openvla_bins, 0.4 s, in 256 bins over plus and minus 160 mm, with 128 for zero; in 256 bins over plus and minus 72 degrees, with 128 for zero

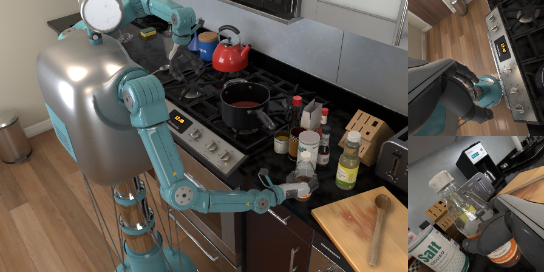R 356 134 1390, 46 -45 77, 89 22 -40, 37, tips 15 20 123, 21 73 125, 4 71 125. L -58 -233 1489, 45 82 36, 77 -16 -61, 63, tips 15 -8 125, 21 -85 126, 4 -85 125. Camera 1993, -7 -79 -60

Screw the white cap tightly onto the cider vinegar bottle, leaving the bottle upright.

129 134 133 128 128 128 57 128 128 128 128 128 128 128 128 128 128 128 128 128 128 128 167 128 128 128 128 128 128 128 128 128
